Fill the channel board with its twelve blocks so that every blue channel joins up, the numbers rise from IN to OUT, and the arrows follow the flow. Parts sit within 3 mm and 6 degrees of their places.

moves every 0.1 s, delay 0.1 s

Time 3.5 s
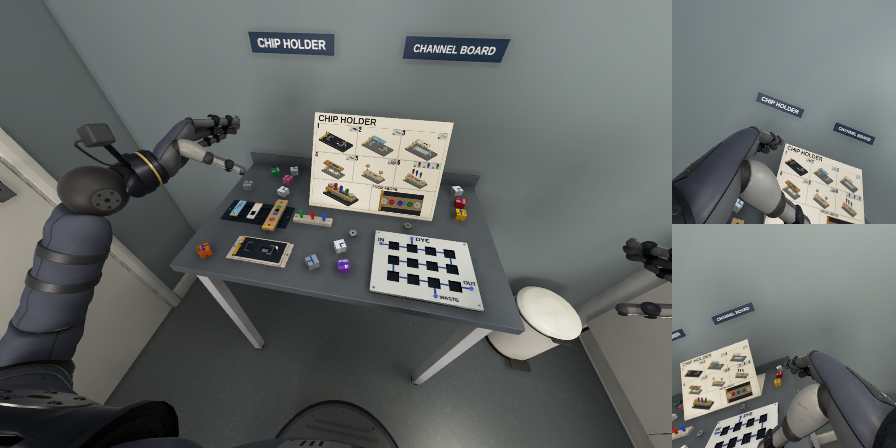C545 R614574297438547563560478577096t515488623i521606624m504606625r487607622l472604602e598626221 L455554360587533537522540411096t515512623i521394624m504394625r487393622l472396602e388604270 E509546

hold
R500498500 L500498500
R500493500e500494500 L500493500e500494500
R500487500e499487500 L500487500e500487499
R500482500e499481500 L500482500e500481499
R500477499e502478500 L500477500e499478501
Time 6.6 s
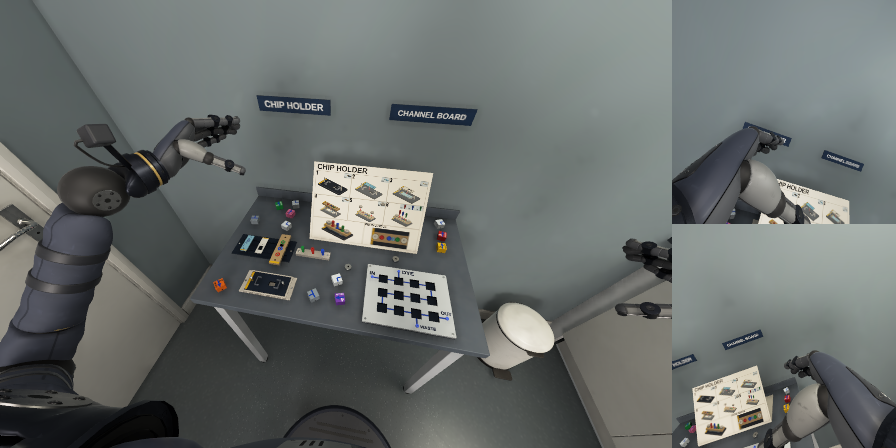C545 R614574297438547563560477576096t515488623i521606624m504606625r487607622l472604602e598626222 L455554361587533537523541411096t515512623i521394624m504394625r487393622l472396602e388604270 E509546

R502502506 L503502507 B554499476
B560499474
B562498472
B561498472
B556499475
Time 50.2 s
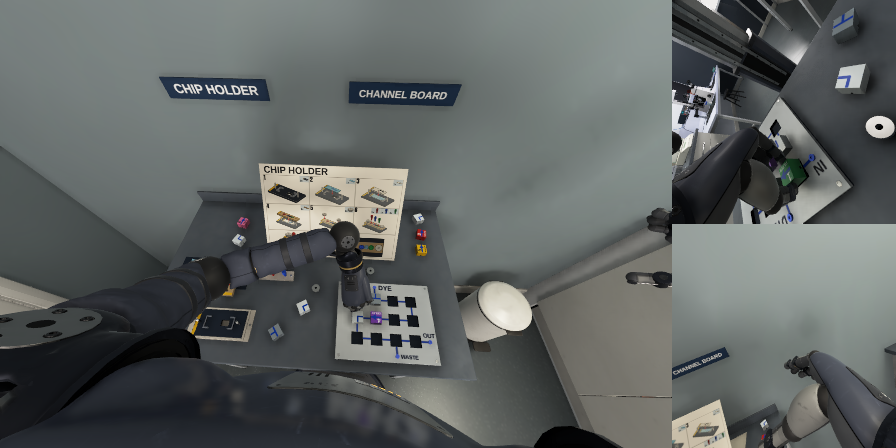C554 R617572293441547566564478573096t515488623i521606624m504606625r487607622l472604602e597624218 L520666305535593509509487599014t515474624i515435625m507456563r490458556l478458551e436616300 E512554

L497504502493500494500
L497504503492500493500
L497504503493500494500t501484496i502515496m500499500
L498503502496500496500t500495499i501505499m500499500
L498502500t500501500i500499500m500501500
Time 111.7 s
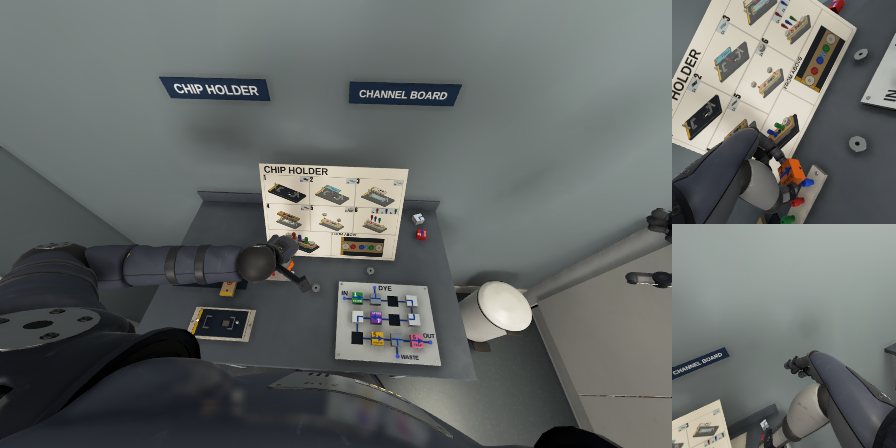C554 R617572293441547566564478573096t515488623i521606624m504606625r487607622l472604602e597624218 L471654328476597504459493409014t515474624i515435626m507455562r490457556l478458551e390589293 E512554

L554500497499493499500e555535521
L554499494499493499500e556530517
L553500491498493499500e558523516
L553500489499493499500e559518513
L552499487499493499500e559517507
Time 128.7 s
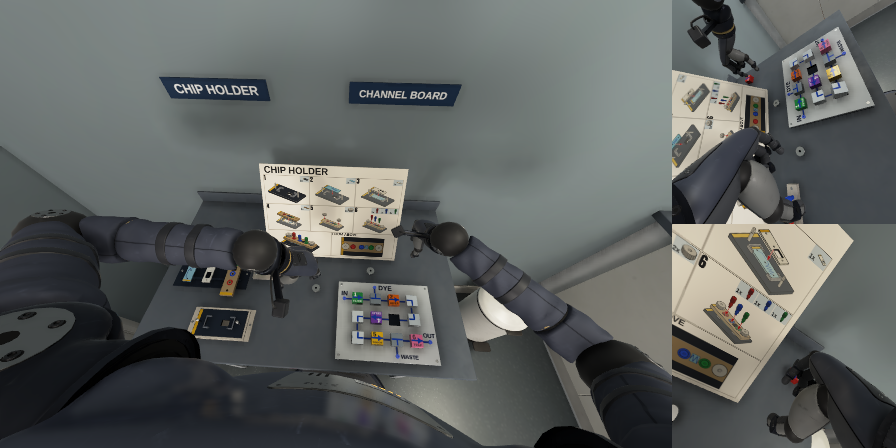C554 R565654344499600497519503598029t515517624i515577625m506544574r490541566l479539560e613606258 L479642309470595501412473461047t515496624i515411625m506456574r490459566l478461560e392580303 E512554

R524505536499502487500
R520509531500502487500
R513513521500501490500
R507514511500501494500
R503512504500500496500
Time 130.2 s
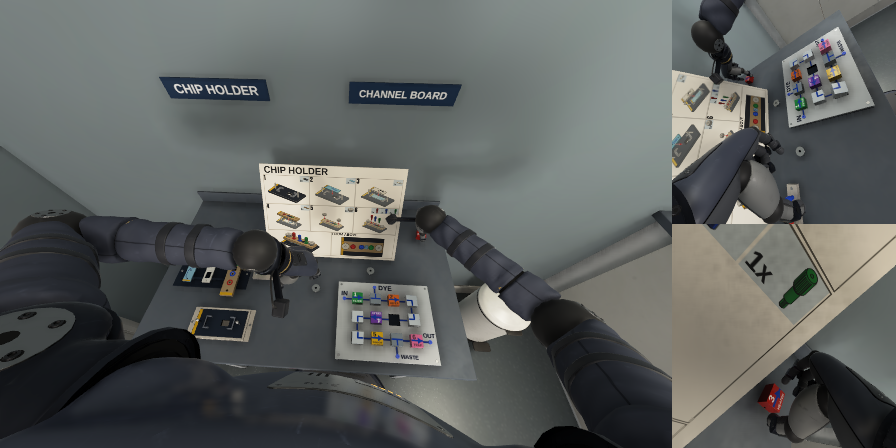C554 R579666363525597493524500597029t515517624i515577625m506544574r490541566l479539560e602605272 L479642309470595501412473461047t515496624i515411625m506456574r490459566l478461560e392580303 E512554

R500506500t500505500i500495500
R500503500t500504500i500495500
Rt500504500i500495500
Rt500504500i500495500
Rt500504500i500495500
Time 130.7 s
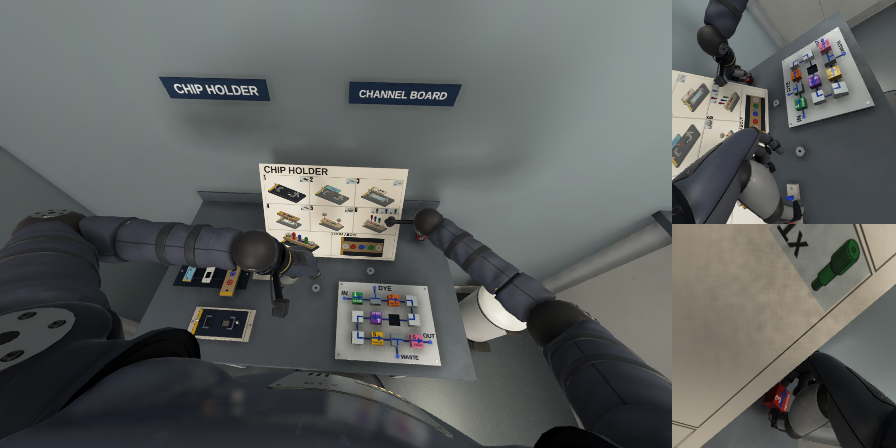C554 R579669363525597494524500597018t515523624i515569625m506544574r490541566l479539560e600606272 L479642309470595501412473461047t515496624i515411625m506456574r490459566l478461560e392580303 E512554

Rt500504500i500495500
R501498499t500503499i500496499
R501491499t500511497i501489497m500500498r500500498l500500498
R500482499500499500500t501519495i503482494m500500497r500500497
R498476497500496501500t502521494i503480493m500500497l501500497e513491499
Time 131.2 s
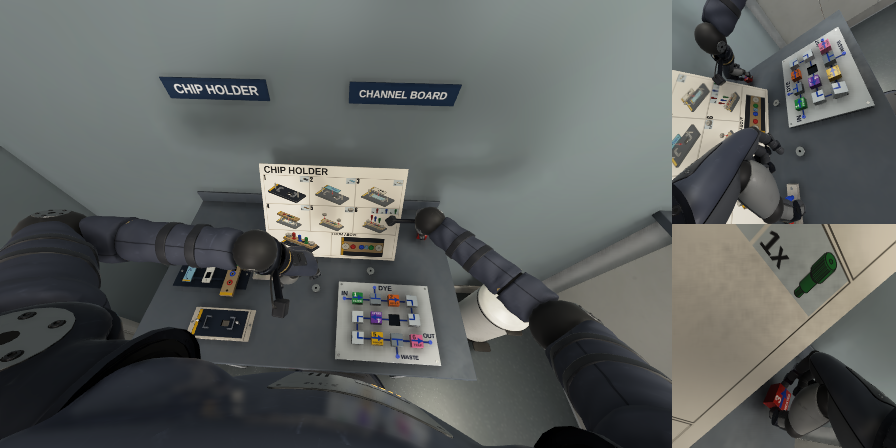C554 R579666363525597494523500597014t515526624i515566625m506544573r490541565l479539559e601606272 L479642309470595501412473461047t515496624i515411625m506456574r490459566l478461560e392580303 E512554

R495474492500492501500t502521494i503479493m500500497r500500497e518489495
R493478484499487501500t502521494m500500497r500500497l501501497
R490484478498483502500m500500497
R489490474498482502500m500500497r500500497l500500498
R488493473499482501500m500500497l500500498
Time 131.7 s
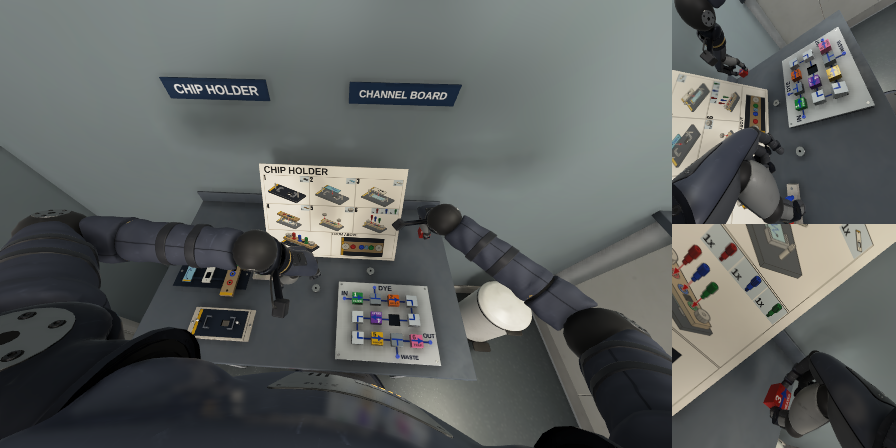C554 R575655355524597498501502600014t515526624i515565625m507544568r491540561l479540555e611601268 L479642309470596501412473461047t515496624i515411625m506456574r490459566l478461560e392580303 E512554

R487496473499482501500m500500497r499500497l500500498
R487498473498482502500
R488500473497482502500m500500497r500501498l500501498
R488500473498482501500
R487500473498482501500
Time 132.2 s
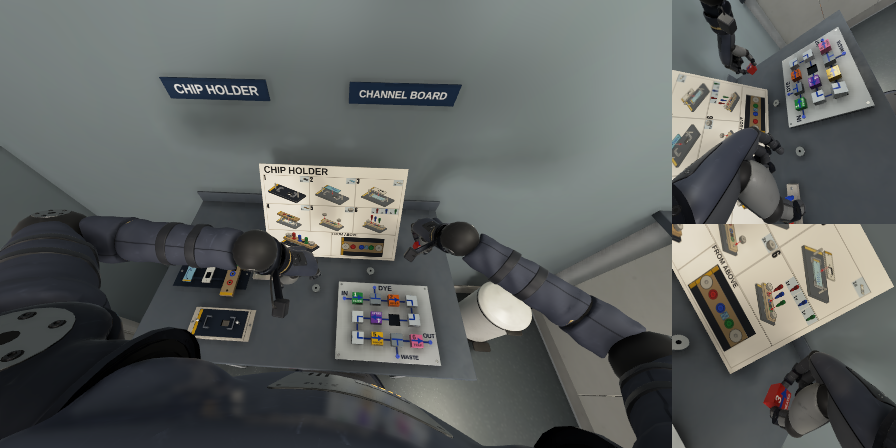C554 R568654340522598503467504594014t515526624i515565625m507544564r490541558l479540552e620598258 L479642309470596501412473461047t515496624i515411625m506456574r490459566l478461560e392580303 E512554

R487500473498482501500m500501499r499501499l500501499
R488500473498482501500e512488492
R488500473497482501500
R488500473497482500500r500501499
R487500473498482500500
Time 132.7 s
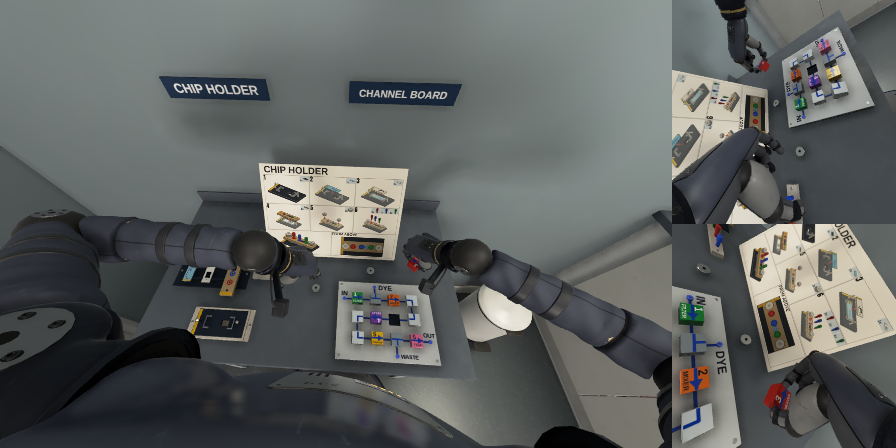C554 R561653326519598507437507577014t515526624i515565625m507545562r490542556l478542551e626592252 L479642309470596501412473461047t515496624i515411625m506456574r490459566l478461560e392580303 E512554

R487500473498482500500
R488500473498482500500
R487500473498482500500
R487500473498482500500
R487500473498482500500
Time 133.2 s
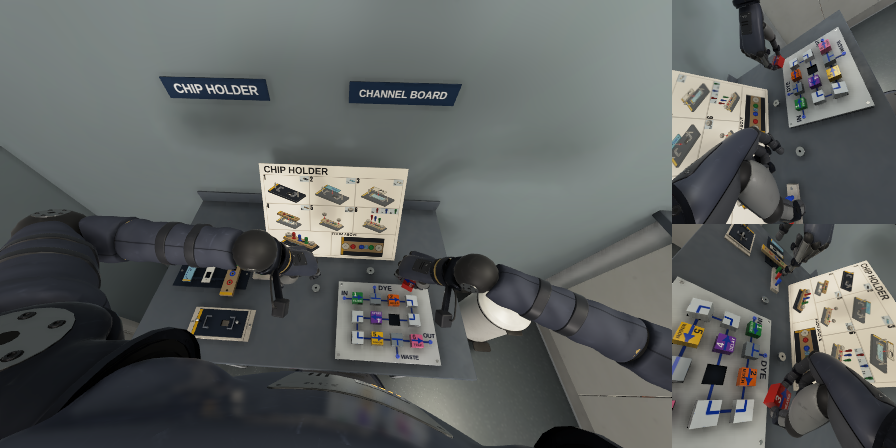C554 R554653311517598510415509551014t515526624i515565625m507545562r490542556l478542551e630588249 L479642309470595501412473461047t515496624i515411625m506456574r490459566l478461560e392580303 E512554

R488501473497482500500
R488503473497482499500
R488506474498482499500
R488510476498483499500
R490515480499486499500
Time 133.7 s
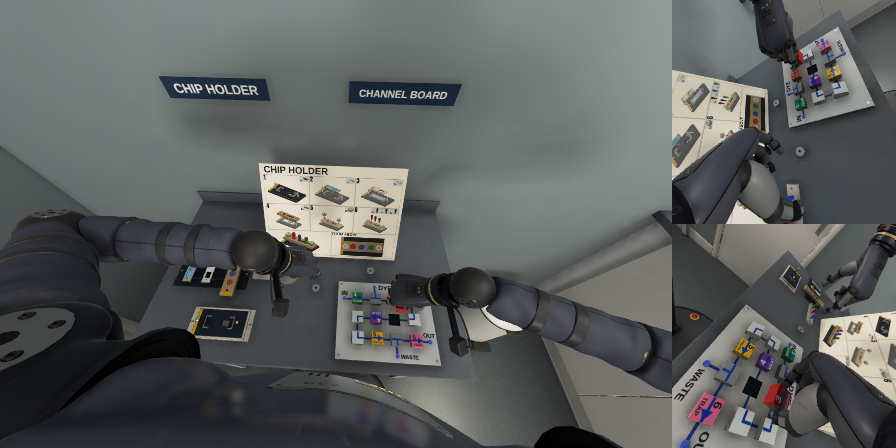C554 R547655296514598511403512519014t515526624i515565625m507545562r490542556l478542551e630587249 L479642309470595501412473461047t515496624i515411625m506456574r490459566l478461560e392580303 E512554

R494517488499491500500
R498515496
R500510499499499500500
R500505500
R500502500
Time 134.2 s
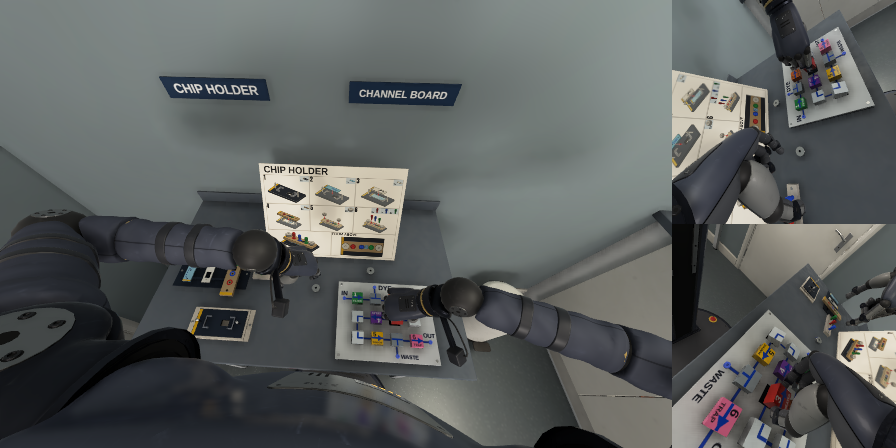C554 R545663292514598511401513507014t515526624i515565625m507545562r490542556l478542551e628590250 L479642309470595501412473461047t515496624i515411625m506456574r490459566l478461560e392580303 E512554

hold
hold
hold
R500502499501499500500
R499504498501498500500
R499504499
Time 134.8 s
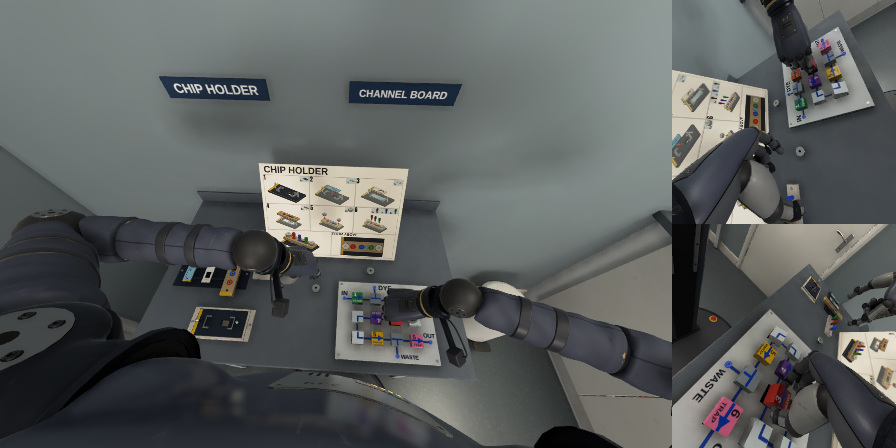C554 R545664292514598512401513506014t515526624i515565625m507545562r490542556l478542551e628590250 L479642309470595501412473461047t515496624i515411625m506456574r490459566l478461560e392580303 E512554

R499503500
R498502501
R498502502
R499502501501500501500
R500502500503500503500
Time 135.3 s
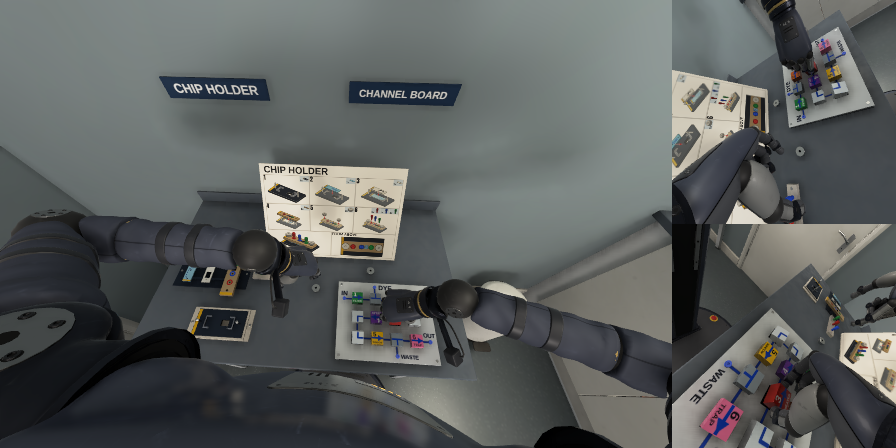C554 R544665292513598513401513506014t515526624i515565625m507545562r490542556l478542551e627591250 L479642309470595501412473461047t515496624i515411625m506456574r490459566l478461560e392580303 E512554

R502503498505500505500
R503504496507500506500
R503504496508500507500
R502504497507500506500t501517496i502485496
R502503498504500504500t501506499i501495499
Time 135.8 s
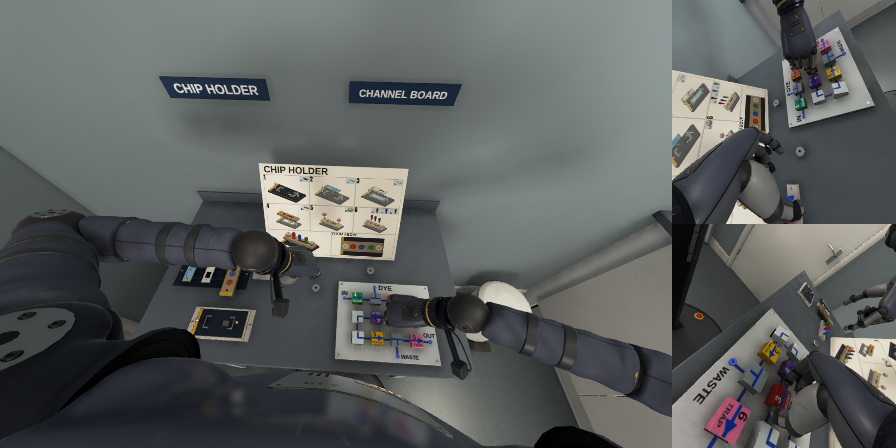C554 R545667291503597524400502507014t515526624i515565625m507545562r490542556l478542551e630590244 L479642309470596501412473461047t515496624i515411625m506456574r490459566l478461560e392580303 E512554

R501502499t500499500i500501500
Rt500498500i500502500
Rt500496500i500502500
Rt501495500i500503500
Rt501495500i500505500m500499505r500500503l500498504
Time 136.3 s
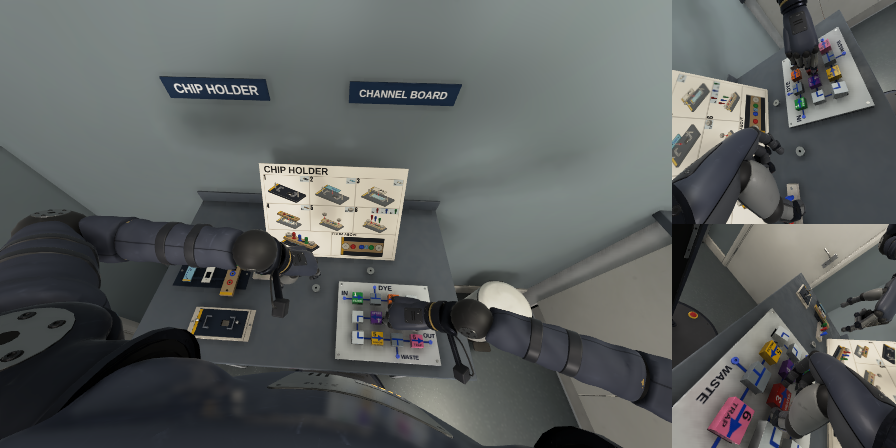C554 R545667291501597526400499507018t514524624i515568625m507545562r490542556l478542551e631590242 L479642309470596501412473461047t515496624i515411625m506456574r490459566l478461560e392580303 E512554

Rt501495500i500506500m500499506r500499504l500499503
R500499500i500506500m500501507r500498507l501498506
R500491500m500500506r500499504
R501481500m500500505r500500504l500500503
R504469501t500501500i500499500m500499504r500500502l500500502
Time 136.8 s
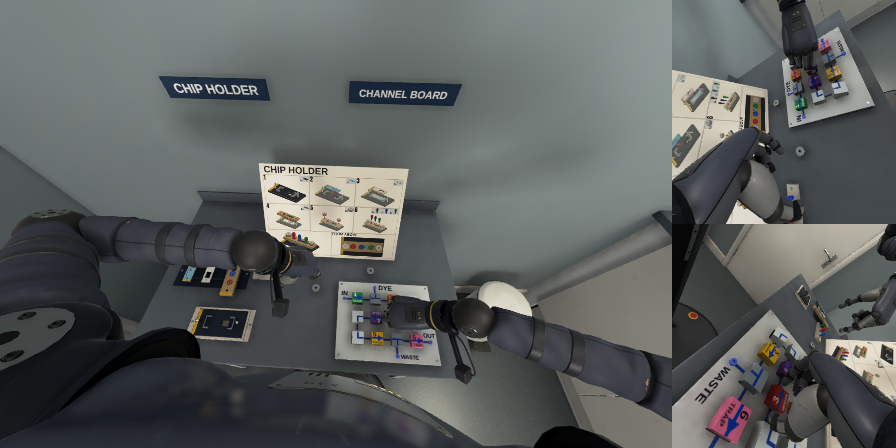C554 R545665291501597526400499507026t515519624i515575625m507544571r490541562l479539557e631589241 L479642309470595501412473461047t515496624i515411625m506456574r490459566l478461560e392580303 E512554

R509460502t500496500i500504500r500500502l500500502
R521460505t500488500i500512500r500500502
R534466508t500486500i500514500r500500502
R545478510r500499501
R551489511
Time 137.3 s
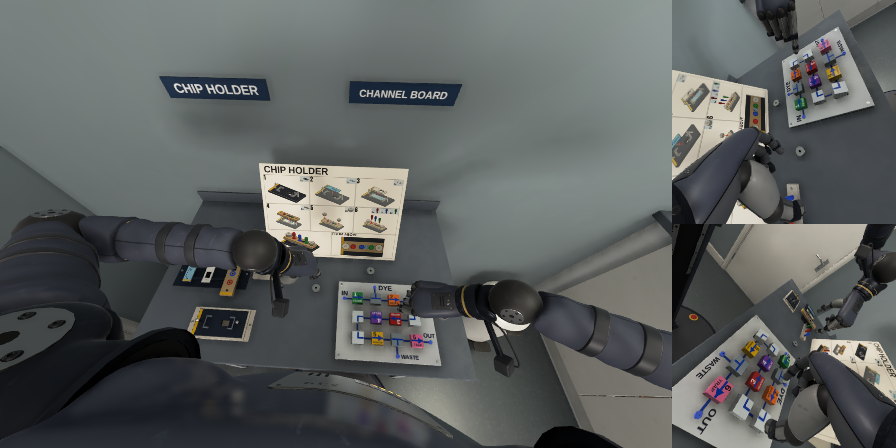C554 R556646294501597526400499506043t515507624i515587625m507544574r490541566l478539559e638575237 L480642309470596501412473461047t515496624i515411625m506456574r490459566l478461560e392580303 E512554

R553496512
R552499512
R547501511
R540501510
R530500507
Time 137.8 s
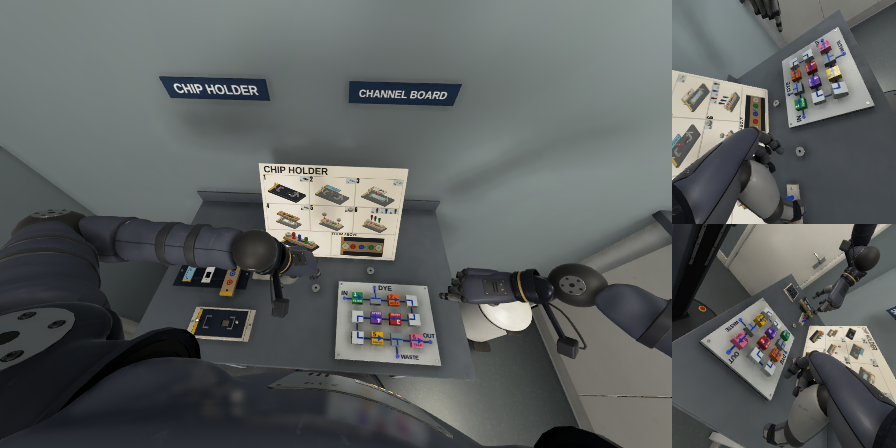C554 R584644300501597526400499507047t515504624i515589625m507544574r490540566l478539559e641564226 L479642309470595501412473461047t515496624i515411625m506456574r490459566l478461560e392580303 E512554

R521500505
R511500502
hold
R500500500
hold
L501500499t500494500i500505500
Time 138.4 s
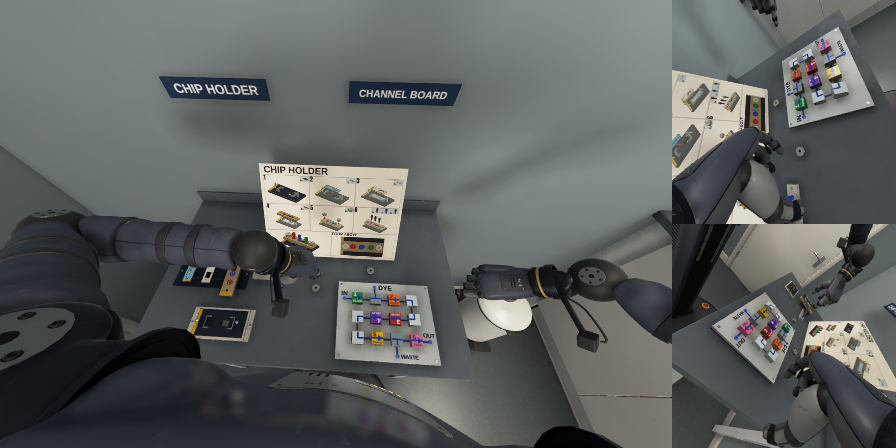C554 R592644301501597526400499507047t515504624i515589625m507544574r490540566l478539559e641562225 L479642309470595501412473461047t515496624i515411625m506456574r490459566l478461560e392580303 E512554

L507499496498503499500t500487500i500513500
L513499491496506497500t500487500
L521498486494509495500t500494500i500507500
L528498480491512494500t500495500i501505500r500500499l501500499
L534498477490514493500t499500500i500503500r500501500l501500500
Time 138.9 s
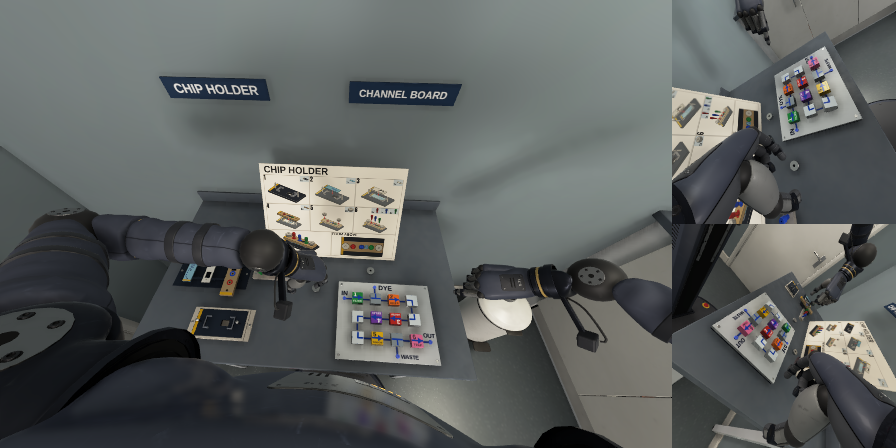C554 R592644301501597526400500507047t515504624i515589625m507544574r490540566l478539559e641563225 L487641304475597497407476473029t515484624i515423625m506457574r490459566l478461560e395581305 E512554

L537500475490514492500t500498500
L538502473491514491500t500498500i500504500
L538505473491514491500t501489498i501512498m500500498r500499498l500500498
L536511474492512492500t500497500i500503500m500500501r500499500l500501500
L533516476494510493500t500500501i500497500m500500501l500500501e528518505
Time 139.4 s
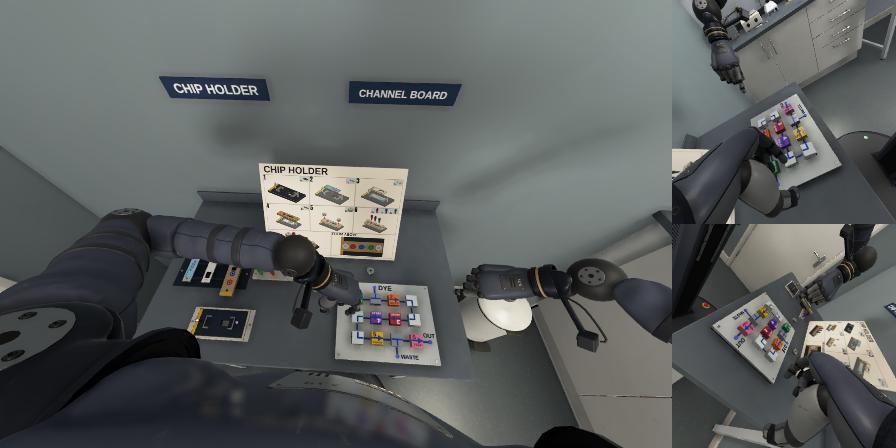C554 R591644301501597526400500507047t515504624i515589625m507544574r490540566l478539559e641563225 L507643289487598485401488502018t515477623i516432625m506457573r490460565l479461559e409590312 E512554

L526522482497506495500i499493501r500500501l500500501
L518524488499503498500t500502500
L509522493
L503517497500500499500
L500512499
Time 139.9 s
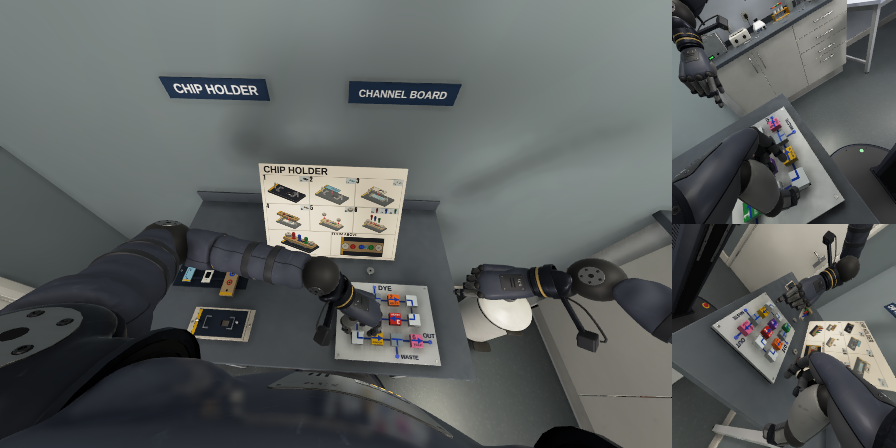C554 R591644301501597526400499507047t515504624i515589625m507544574r490540566l478539559e641563225 L518654281491598481401493511023t515480624i515426625m506457574r490459566l479461560e421599312 E512554

L499507500
hold
hold
L500500500
hold
L500501500
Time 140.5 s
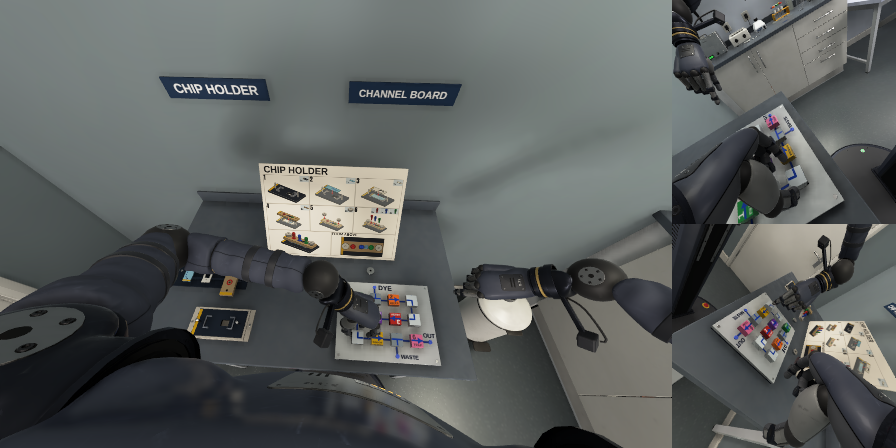C554 R591644301501597526400499507047t515504624i515589625m507544574r490540566l478539559e641563225 L518657281492598481401494511023t515480624i515426625m506457574r490459566l479461560e420601310 E512554

L500508500501499499500
L501515499501499498500
L500519499501499497500
L500518499501499497500t500496500i500504500
L500513499501499498500t500495500i500505500
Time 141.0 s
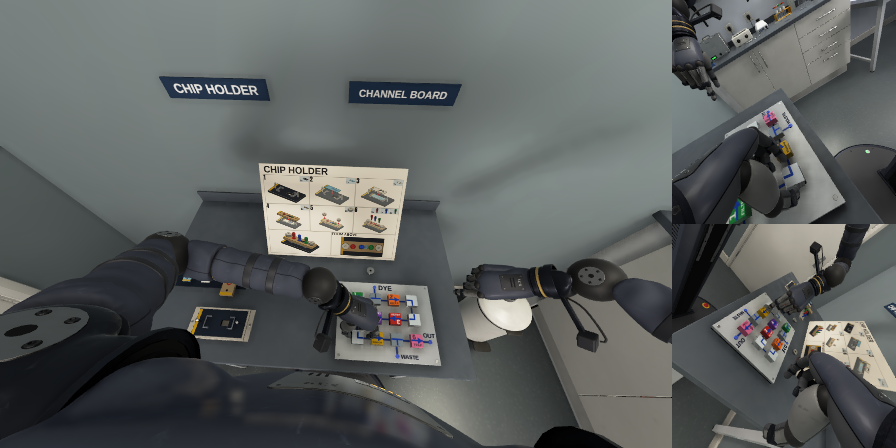C554 R591644301501597526400499507047t515504624i515589625m507544574r490540566l478539559e641563225 L518663281495598482400497509023t515480624i515426625m506457574r490459566l479461560e420603308 E512554

L500508500i500505500
Lt500496500i500505500
Lt500501500i500505500
Lt500502500i500505500
Lt500499500i500502500
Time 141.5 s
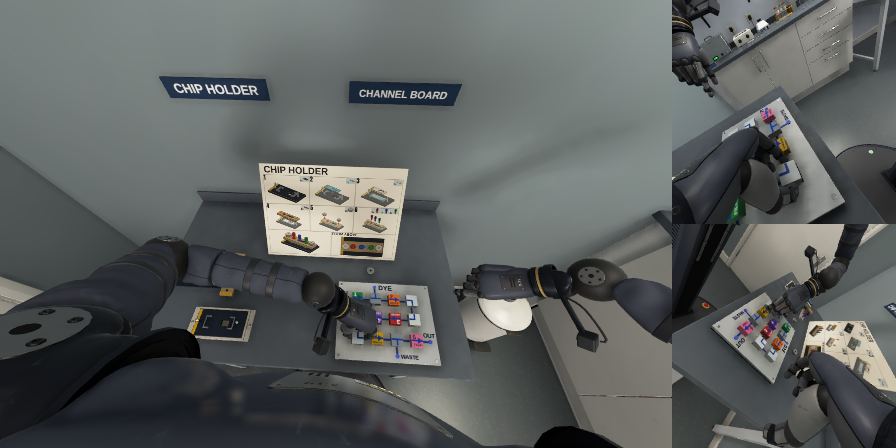C554 R592644301501597526400499507047t515504624i515589625m507544574r490540566l478539559e641563225 L519666281496598483400498508017t515476624i515433626m506457574r490459566l479461560e419604306 E512554

Lt501490498i501508498m500500498r500500499l500500499
L500499500t501482496i502516495m500500497r500500497l501500497
L500495500t501478494i503521492m500500497
L500490500m500500497r500500497
L500489500498500501500t502479494i504521492m500500497r500500497l501500497
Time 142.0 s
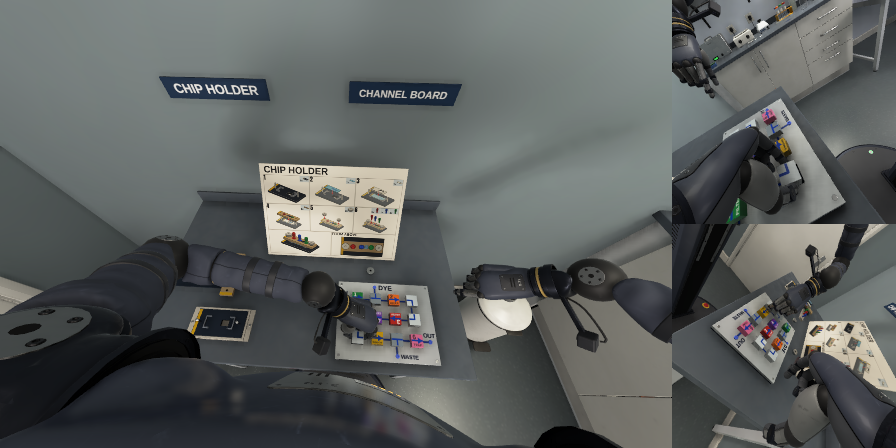C554 R592644301501597526400499507047t515504624i515589625m507544574r490540566l478539559e641563225 L519665281496598483400498508014t515475624i515435625m506456572r490460563l479461557e419604306 E512554

L500490500496500501500t502478494i503520493m500500497
L500492502492500503500m500500497r500500497
L500493503487500505500i503520493m500500497r500500497l500500498
L501493503485500505500
L501494504485499505500m500500497r500499497l500499498
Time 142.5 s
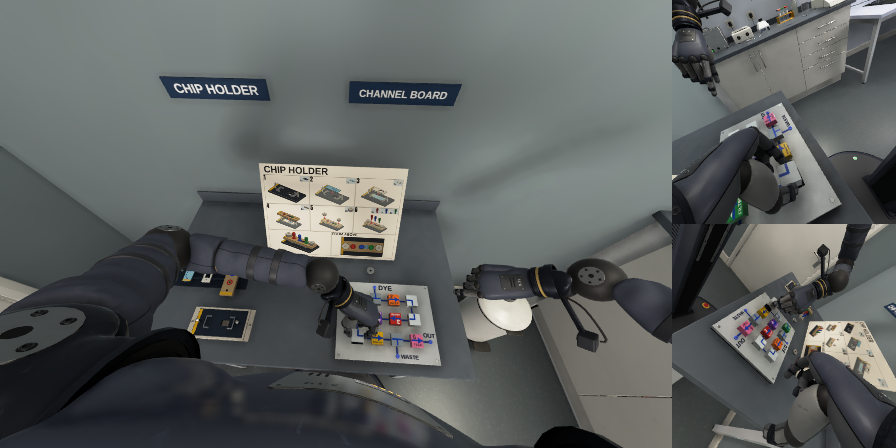C554 R592644301501597526400499507047t515504624i515589625m507544574r490540566l478539559e641563225 L518660281491594468401493509014t515475624i515436625m506456567r490460559l479461554e421601310 E512554

L501500504487499505500
L500506502489500504500
L500509501493500502500m500499498r499499499l500499499
L500509500497500501500
L500506499
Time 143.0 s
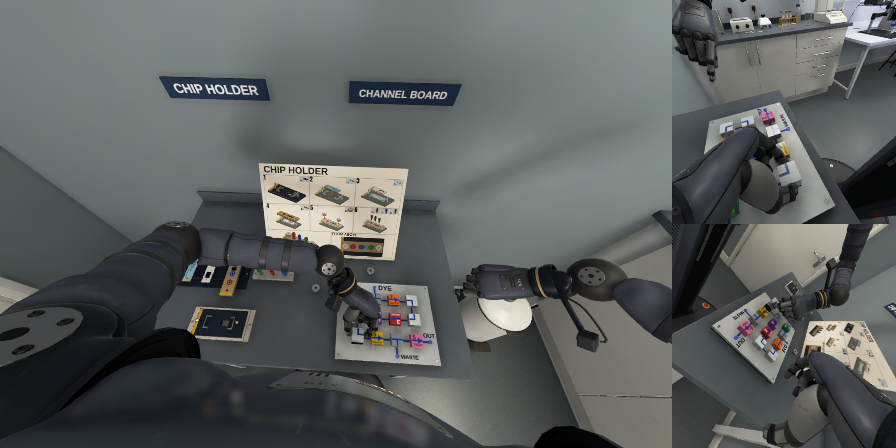C554 R591644301501597526400499507047t515504624i515589625m507544574r490540566l478539559e641563225 L519662282485586451401489510014t515475624i515436625m506456564r490459557l479459552e424601312 E512554

L499504500t503478494r500499499l500499499
hold
L500501500
hold
hold
L501502500500498500500
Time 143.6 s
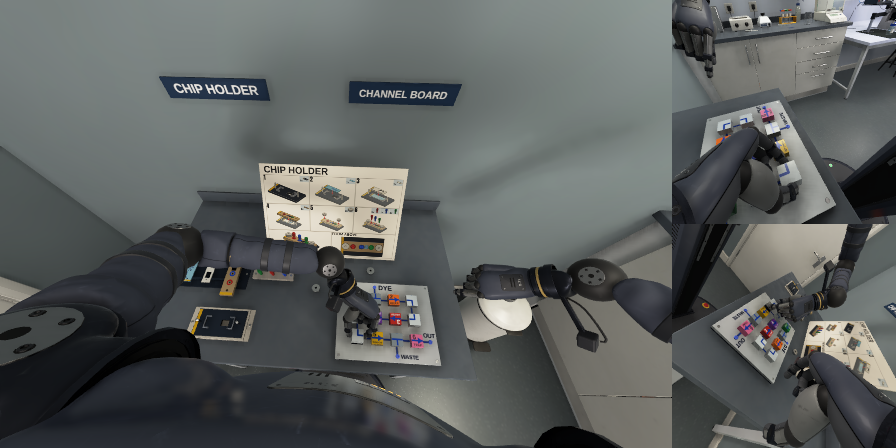C554 R592644301501597526400499507047t515504624i515589625m507544574r490540566l478539559e641563225 L519663282485586451401488510014t515475624i515436625m506455563r490458556l478458551e425601311 E512554

L501504500500496501500
L501504501
L501503501
L502502501
L502502502
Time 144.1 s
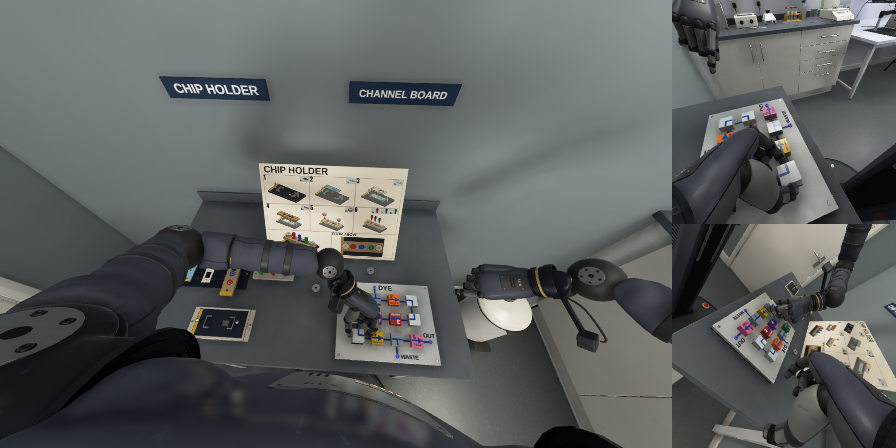C554 R592644301501597526400499507047t515504624i515589625m507544574r490540566l478539559e641563225 L519665282486585450401487507014t515475624i515436625m506455563r490458556l478458551e425602311 E512554

L501502501501500499500
L500502500502500497500
L498502498504500495500
L496503497506500493500e488499495
L496504496507500492500e487499494
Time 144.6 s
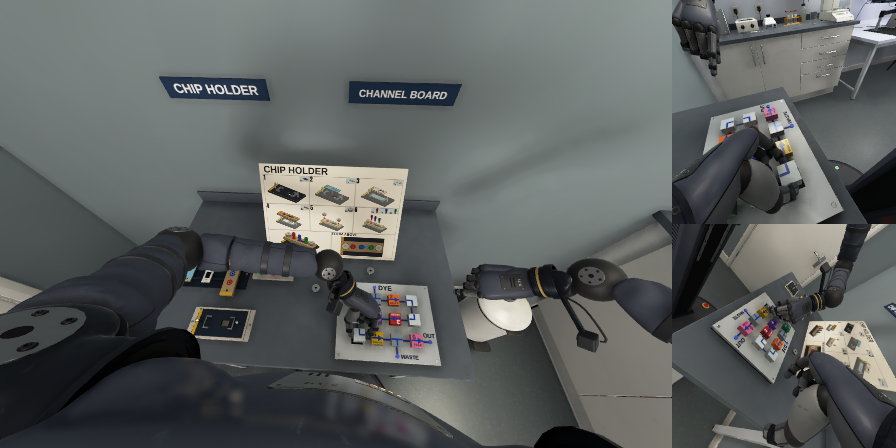C554 R591644301501597526400499507047t515504624i515589625m507544574r490540566l478539559e641563225 L520666282489588453401491506014t515475624i516436625m506455563r490458556l478458551e424603310 E512554

L496505497506500493500t501483496i502515496
L496506497504500496500t500494499i500505499
Lt500501500i500499500
L498506499t500502500i500498500
Lt500503500i501497500
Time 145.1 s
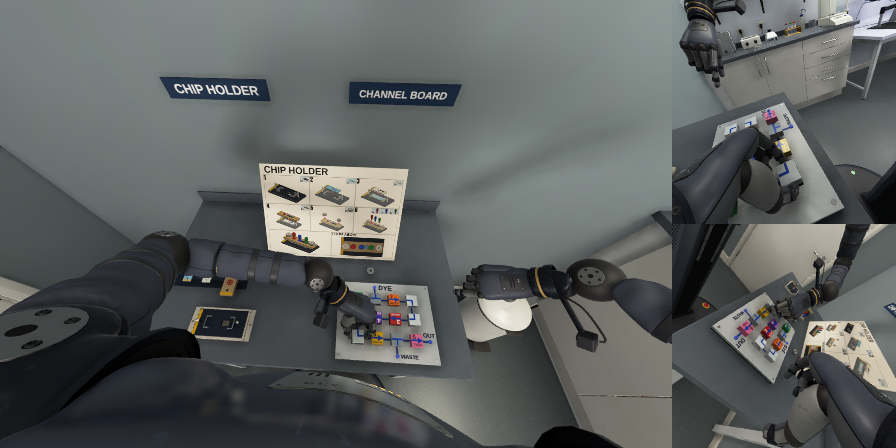C554 R592644301501597526400499507047t515504624i515589625m507544574r490540566l478539559e641563225 L519667282499592460400501506016t516476625i515434625m506455563r490458556l478458551e419603308 E512554

Lt500503500i500496500
Lt499503500i500495500m500501505r500500503l500502504
Lt499503500m500502507r500501504l500501503
L500500500t499503500m500501509r500502507l501502506
Li500498500r500500504l501501503
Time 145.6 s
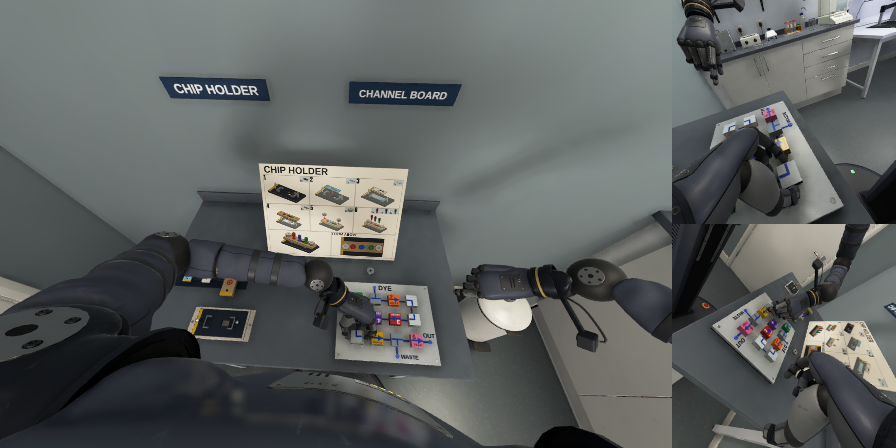C554 R591644301501597526400499506047t515504624i515589625m507544574r490540566l478539559e641563225 L519668281498592460400501506022t516480624i515429625m506457567r490458558l478460553e419603307 E512554

L499499500500500495500i499498500m500499504r500500504l500500502
L497498500499500489500r500500502l500500502
L496498500499500486500t499500500r500500502
L496499500499500486500m500500501r500500502
L497500500499500491500t499499500i500501500l500500502
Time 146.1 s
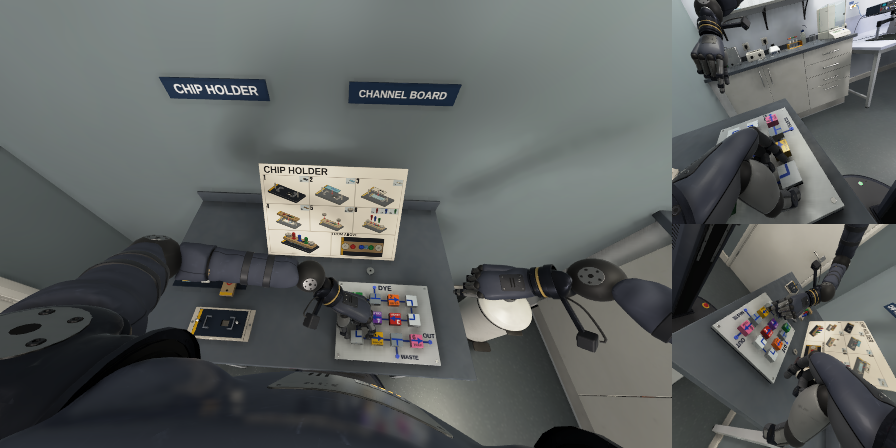C554 R591644301501597526400499507047t515504624i515589625m507544574r490540566l478539559e641563225 L518667281510591460401514506025t515482624i515426625m506456574r490459564l478461558e414603305 E512554

L499501500500500496500r500501501
L500502500t499499500r500501501
Lt499497500i500502500
Lt499495500i500505500l501500500
Lt499495500
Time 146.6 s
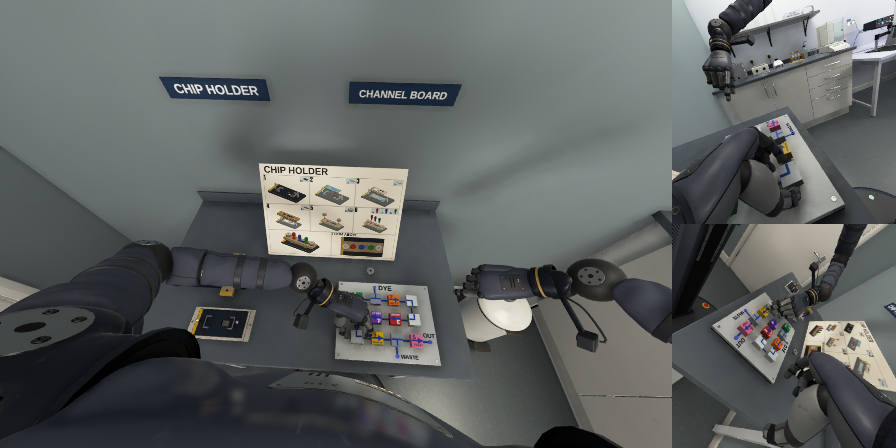C554 R592644301501597526400499507047t515504624i515589625m507544574r490540566l478539559e641563225 L518666282518590459403522506024t516481624i515427625m506457574r490460566l478461559e411603303 E512554

Lt499495500i500505500
Lt499496500i500505500
Lt499496500i500505500
Lt499498499i500503499
Lt500489497i502510497m500500498r500500498l500500499
Lt501482495i503517495m500500497r500500497l500500497
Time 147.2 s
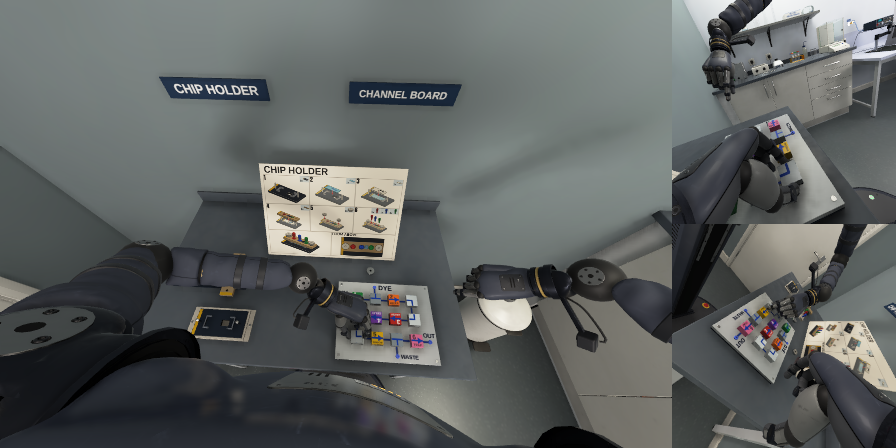C554 R592644301501597526400499507047t515504624i515589625m507544574r490540566l478539559e641563225 L518666282518590459403522506016t516476625i515433626m507457574r490460566l479461559e411603303 E512554

Lt500483496i502515496
Lt500491498i501508498m500500497r500500497
Lm500500497r500500497l501499498
Lm500500497l501499498
Lm500500497r500500497l501499498
Lm500500497l500500498
L499500500m500500497r500499497l500500498
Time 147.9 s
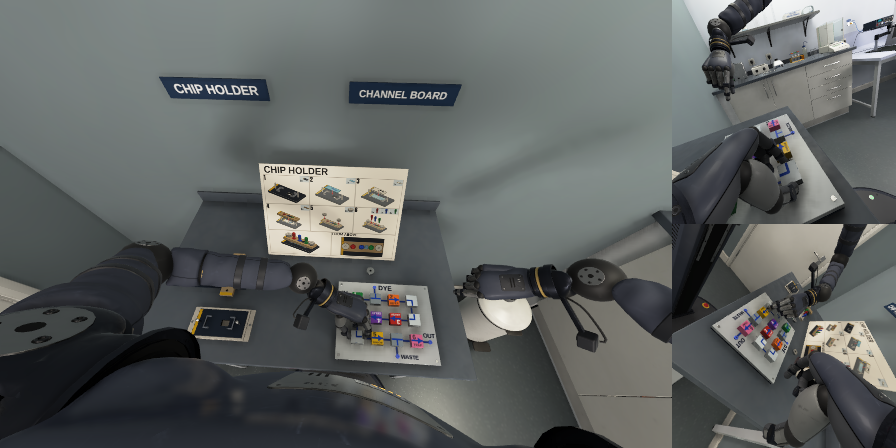C554 R592644301501597526400499507047t515504624i515589625m507544574r490540566l478539559e641563225 L518667282518589459403522506014t516474624i515434625m507456568r490460560l479459554e411603302 E512554

L498500500
L499501499500500503500m500500497r500499498l500499498
L501501499500500506500
L503501500500500508500
L503502500501500510500m500499499r499499499l500499499
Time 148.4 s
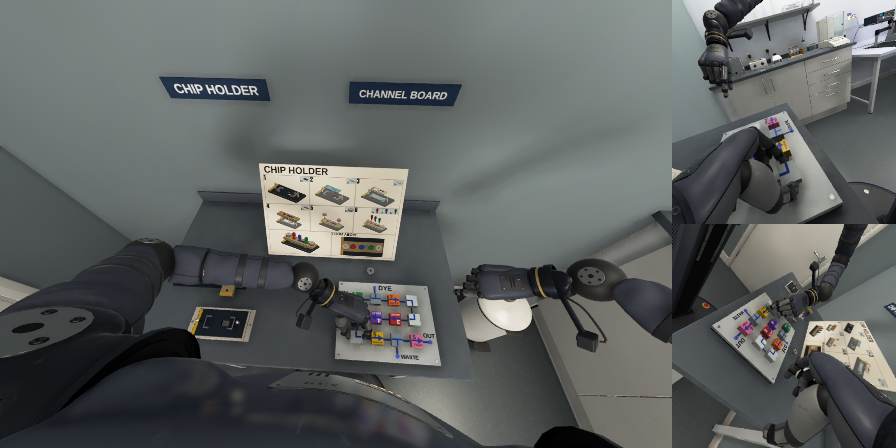C554 R592644301501597526400500507047t515504624i515589625m507544574r490540566l478539559e641563225 L517667281513590459402517506014t516474624i515434625m507456563r490459557l479459552e412603304 E512554

L503502500501500510500i501510497
L503502500501500509500t500489498i501512497
L503502500501500507500t501487497i502514496r500498499
Li502513497r500499499
L500502500500500501500t500495499i501505499
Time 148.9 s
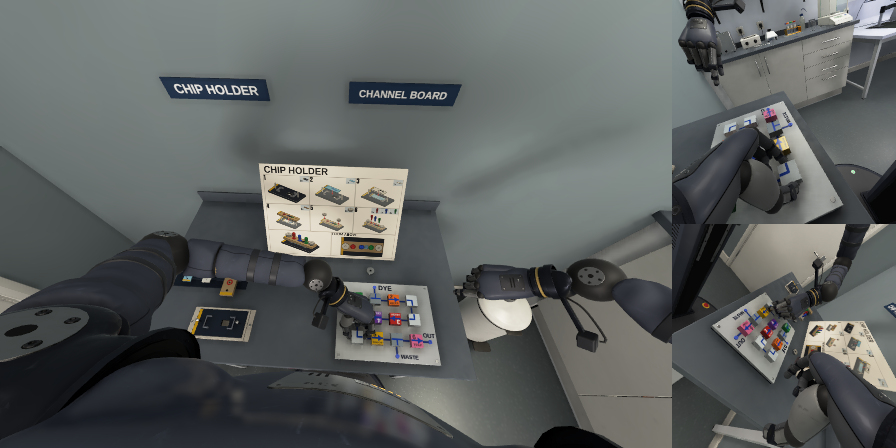C554 R592644301501597526400499507047t515504624i515589625m507544574r490540566l478539559e641563225 L518667282498592461400501506014t516474624i515434625m507455563r490457556l478458551e419602308 E512554

Lt499500500i500499500r500501501
L500501499t500502500i500498500r500501501
Lt500504500i500497500
Li500497500
hold
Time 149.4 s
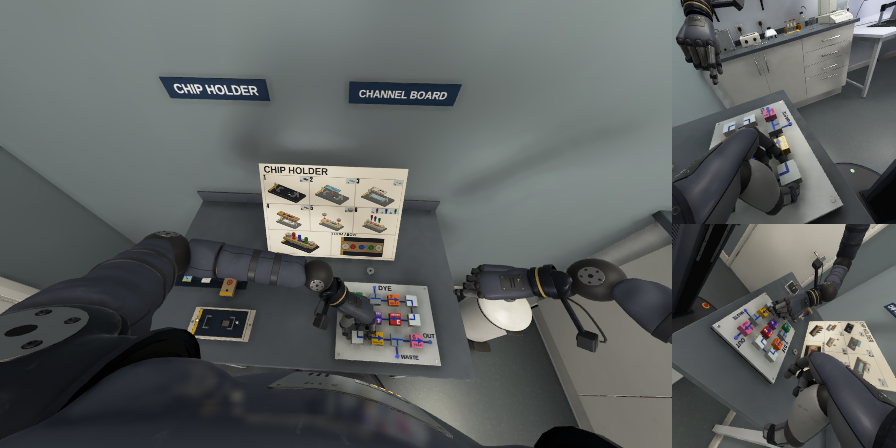C554 R591644301501597526400499507047t515504624i515589625m507544574r490540566l478539559e641563225 L518668281498592461400500506018t517477624i515431625m507455563r490458557l478458551e419603308 E512554

Li500498500
hold
Li500499500
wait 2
L500492500
L500482501
L498471502t499500500i500499500m500501505r500500503l500501501e495487509
L495464504t499504500i500495500m500501506r500501504l501502505
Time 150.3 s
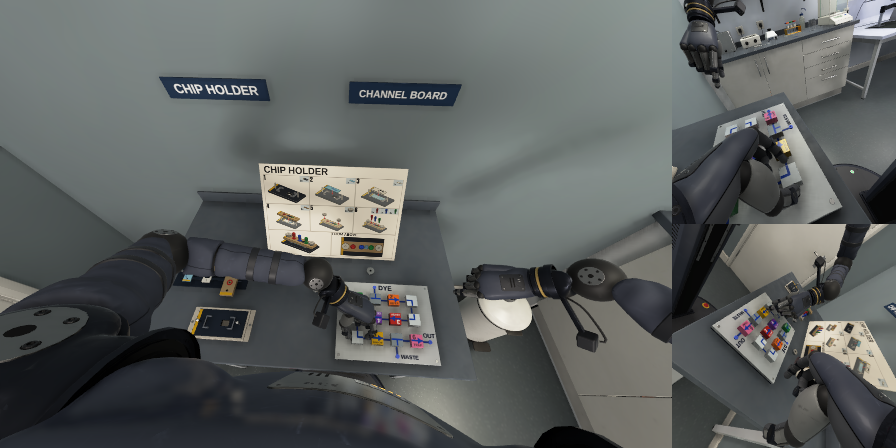C554 R592644301501597526400499507047t515504624i515589625m507544574r490540566l478539559e641563225 L518664282498592461400500506021t517478624i515429625m507455563r490458557l478458551e418601308 E512554

L487462511t499513500i500487500m500500507r500501503l501503505
L478464518t499517500i500483500m500500506r500501506l501502505
L470474525m499500505l500500503
L465486530r500500504l500500503
L462494532m500500502r500500502
